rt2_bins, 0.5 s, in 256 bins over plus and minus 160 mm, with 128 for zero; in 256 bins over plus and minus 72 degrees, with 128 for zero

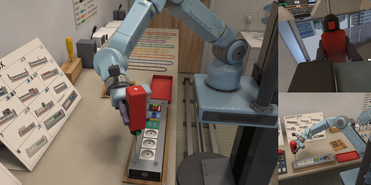R 412 571 1050, -39 83 -40, -91 -42 0, 41. Base. Camera 331 1052 1405, 10 -86 -50, -99 -12 1

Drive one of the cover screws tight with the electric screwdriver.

0 128 128 121 128 128 128 142 128 128 128
